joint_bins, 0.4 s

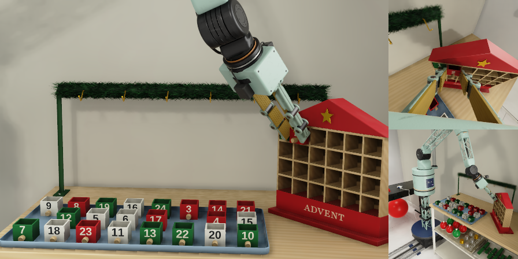R joints 5 54 103 107 31 33, 975 89 229, 51 45 -74, 66 -75 0, 43. Torso joints 341. Base. Camera 796 -1362 448, -4 99 -15, 100 4 1

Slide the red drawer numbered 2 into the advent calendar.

127 128 127 127 126 131 48 128 128 128 128
